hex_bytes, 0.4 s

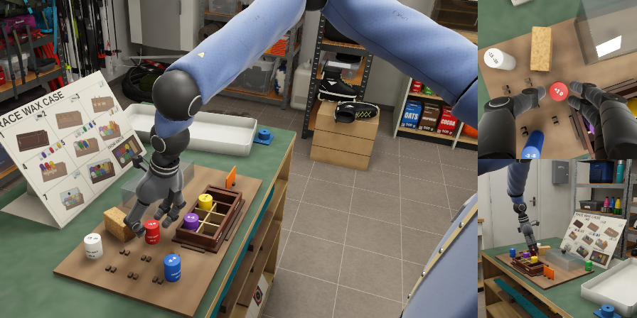R -166 619 735, -21 97 16, 65 1 76, 42, tips 0 -33 176, 15 31 178, -15 31 178. Camera 687, 3 51 86, 100 -6 0

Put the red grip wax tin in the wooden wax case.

80D80880B800800800C2A80082C8018007BF8018007BE801
